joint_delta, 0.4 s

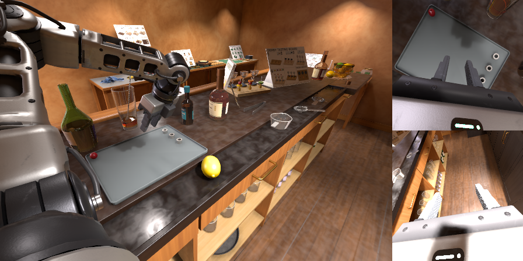R joints 112 64 -91 120 62 -64 -124, 530 -232 247, 84 12 -53, 14 -99 0, 76. L joints -8 118 -1 106 -89 94 124, 318 531 122, -22 46 -86, 95 31 -7, 35. Torso joints 485. Base. Head 48 30. Camera 101 67 383, 58 64 -50, 74 -67 0

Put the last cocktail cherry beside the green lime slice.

R500500500500500499500500 L641484294494479512581494 B500500500 E499500
